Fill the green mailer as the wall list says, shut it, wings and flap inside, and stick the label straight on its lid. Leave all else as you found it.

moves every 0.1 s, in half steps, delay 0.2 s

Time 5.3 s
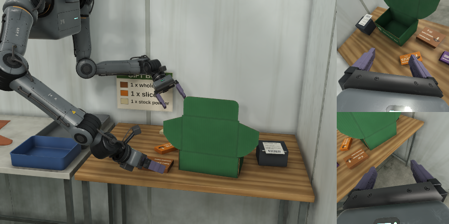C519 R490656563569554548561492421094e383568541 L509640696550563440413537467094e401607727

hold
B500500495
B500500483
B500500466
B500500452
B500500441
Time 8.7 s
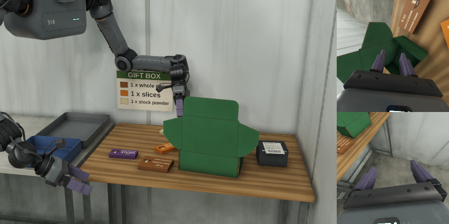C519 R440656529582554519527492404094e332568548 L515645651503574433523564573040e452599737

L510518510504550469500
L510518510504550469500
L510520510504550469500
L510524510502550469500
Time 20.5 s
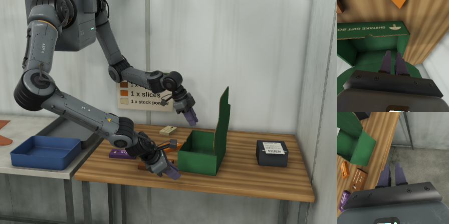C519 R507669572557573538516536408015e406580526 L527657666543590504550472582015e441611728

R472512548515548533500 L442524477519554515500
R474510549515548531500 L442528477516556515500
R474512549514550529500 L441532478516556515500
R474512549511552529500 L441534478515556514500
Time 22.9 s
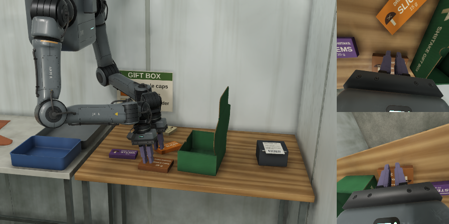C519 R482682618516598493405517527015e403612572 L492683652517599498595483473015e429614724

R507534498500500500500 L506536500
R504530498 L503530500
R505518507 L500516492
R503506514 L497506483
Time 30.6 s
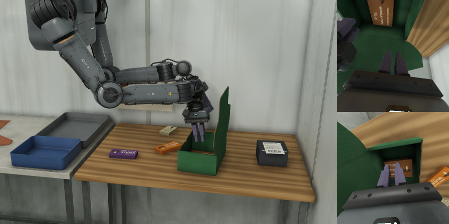C519 R534662632516598492406517529015e447602598 L547641664554582479537500593015e433612701

B499499504
B497497510
B496495518
B494494526
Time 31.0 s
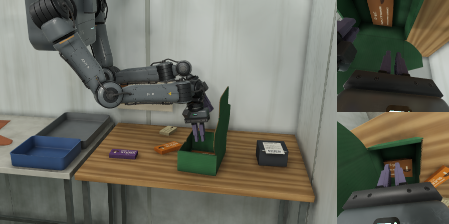C519 R534662633516598492406517528015e447602598 L547640665554582480536500593015e432612701

B492492533
B491490539
B490488546
L501500499 B489486552
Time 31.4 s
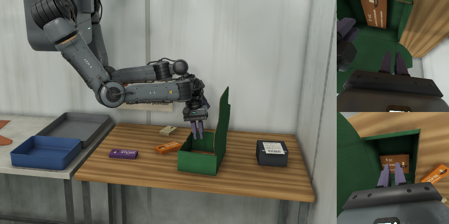C519 R533662642516598494404517520015e449602600 L542640675555582484528500596015e424612701

B487485557
B486484563
B485482567
B485481571
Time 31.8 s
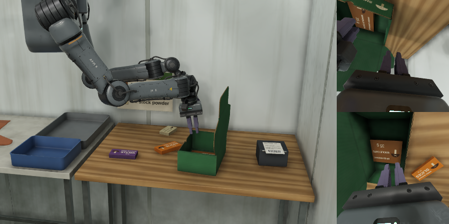C519 R528662659517598496402517503015e453602604 L532640693557582494511500599015e410612699

B484480574
B484479577
B483479579
B483479581
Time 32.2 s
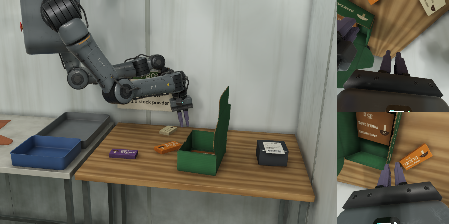C519 R517662680518598500403517481015e456602610 L513640714557582507489500599015e393612692

B482478582
B482478581
B483479580
B484479579
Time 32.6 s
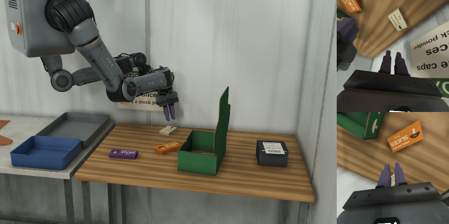C519 R499662700517598505411517458015e458602617 L487640732554582521464500593015e376612680

B484479578
B484480575
B484481571
B485483567
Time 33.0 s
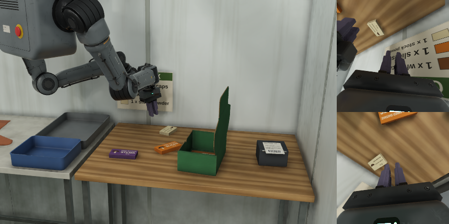C519 R478662715515598509424517437015e458602624 L459640743547582533443500582015e364612666

B486484563
B487485558
B489486552
B490488546
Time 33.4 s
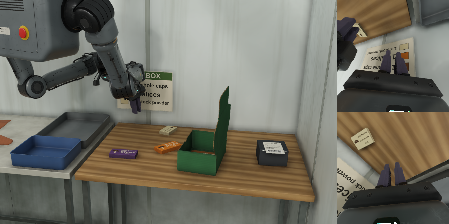C519 R458662722513598512438517423015e457602629 L433641746539582542427500569015e356612652

B491490539
B493492533
B494493526
B496495518
